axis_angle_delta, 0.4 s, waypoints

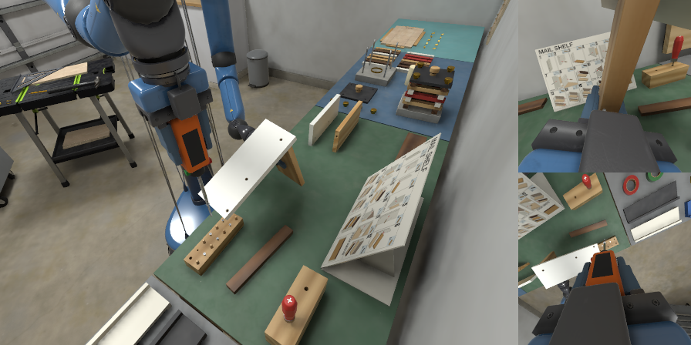R 711 2 1284, 1 0 -100, 32 -95 0, 46. L 503 269 983, 91 40 -8, 35 -86 -37, 22. Base. Camera 1080 4 1557, -68 21 -70, 35 93 -7

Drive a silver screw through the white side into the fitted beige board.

right position: -4.4 10.2 -0.2; rotation: -0.02 0.06 1.00 9.8; gripper: 3.7
left position: 0.5 0.7 -3.7; rotation: -0.79 -0.60 0.14 21.5; gripper: 0.0
base: 0.0 0.0 0.0
